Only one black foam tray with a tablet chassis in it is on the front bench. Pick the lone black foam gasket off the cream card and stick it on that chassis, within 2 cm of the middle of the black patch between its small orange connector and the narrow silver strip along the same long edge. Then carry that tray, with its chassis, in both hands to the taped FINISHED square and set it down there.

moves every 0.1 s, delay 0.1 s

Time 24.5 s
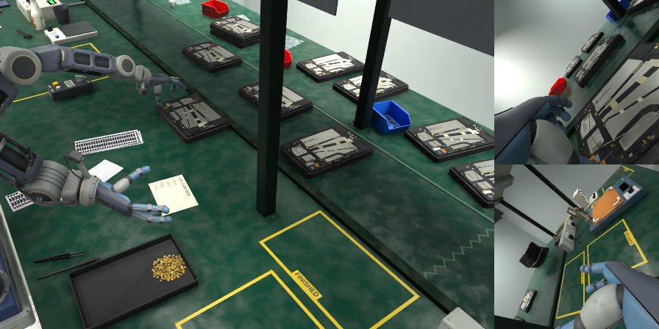C538 R449652424584495553550543425080t513497604i520602598m503616596r490584602e343587405 L431694594522596516421527444081t512502605i520398596m504414597r490435594e344629521

Lm500495501r500496503
Ri501505496 Li501496499m500495501r500496502
Ri501505496 Li501496498m500495501r499496502
Ri501505496 Li501495497m500495501r499496502
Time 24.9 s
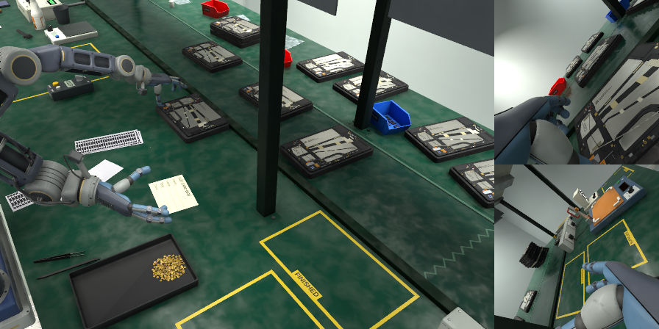C538 R449652424584495553550543425080t513497604i520607595m503617596r490584602e343587405 L431694594522596516421527444081t512502605i520392594m504407599r490430598e344629521

R499498499 Lm500495501r500496502
Li500497497m500495500r500496502
Lm500495500r500496502
Rt500499500i500501499 Lm500495500r500496501
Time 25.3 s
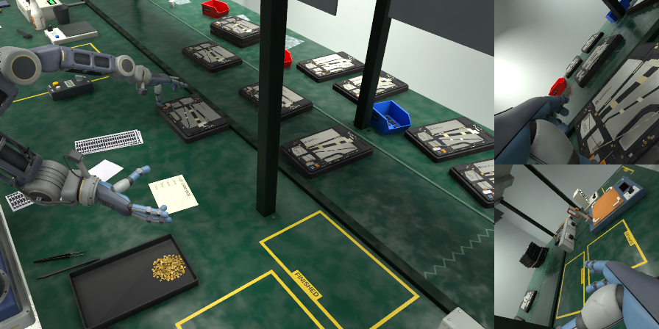C538 R449652424584495553550543425080t513498604i521611592m503617596r490584602e342587405 L431694594522596516421527445081t512503605i521389592m504401600r490425600e344629521

Li500497498m500496500r500496501
Lm500495500r500495501
R499500505500498500500 L499499500499500499500m500495499
R498502516499494501500i500502498 L499499500498499498500i501500500m500495499r500496501
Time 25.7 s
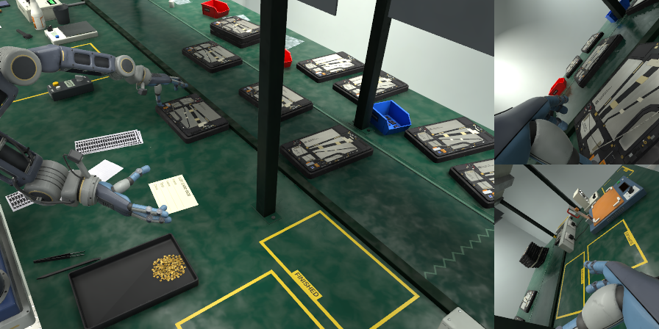C538 R449652424584495554550543425080t513497604i521610592m503617596r490584602e342587405 L431694594522596516421527444081t512503605i521388591m504394600r490419602e344629521

R498503527499491502500 L498498501497498497500i500501501m500495499
R498504534499488502500 L499497501496497496500m500496499r500499500
R496505540499486503500 L498498502495496495500m500496499
R495506545500484503500i500503497 L498498502495496495500m500495498
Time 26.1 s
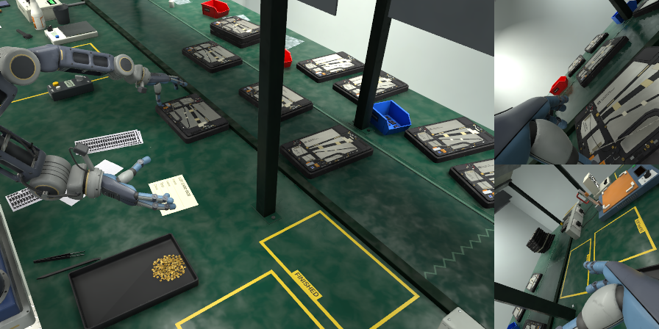C538 R448654436576498565559543432080t513497604i521610593m503617596r490584602e344587405 L431694595526596512425528440081t512503605i521388591m504389598r490417602e343629522

R493505548500483502500 L497497502494496495500
R491506549500482502500 L498497501494496495500m500496498
R490505550500482501500 L498498502494496494500t500501500
R490506549500482501500 L498498503494496494500
